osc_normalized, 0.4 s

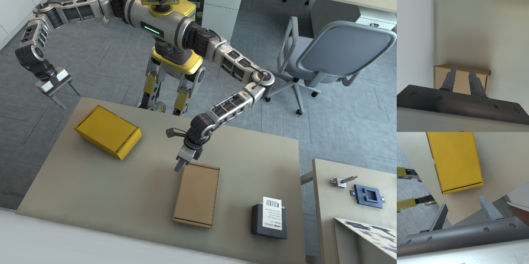R 502 -154 177, 1 31 -95, 100 -1 0, 75. L 510 385 172, 47 -11 -88, -88 -14 -46, 30. Base. Camera 727 512 916, -45 -16 -88, -49 87 9

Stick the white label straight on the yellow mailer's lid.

[0.000, 0.000, 0.000, 0.000, 0.000, 0.000, -0.36, -0.208, 0.565, -0.027, 0.144, -0.334, 0.147, 0.45, 0.000, 0.000, 0.000]
